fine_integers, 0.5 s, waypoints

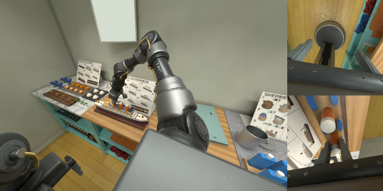R 562 -500 152, 34 2 -94, -6 100 0, 24. L 316 -20 269, 0 0 -100, 0 -100 0, 110. Base. Head -63 35. Camera 90 -79 632, 37 -73 -58, -89 -45 0
56228,-50003,15170,-845,27945,139,2353,31631,-2028,26861,-31409,-15,0,11000,0,0,0,-10990,6187

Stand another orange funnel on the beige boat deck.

56273,-50019,14320,-842,27945,132,1393,31645,-2006,26853,-31413,-14,0,11000,-3,25,0,-10981,6189
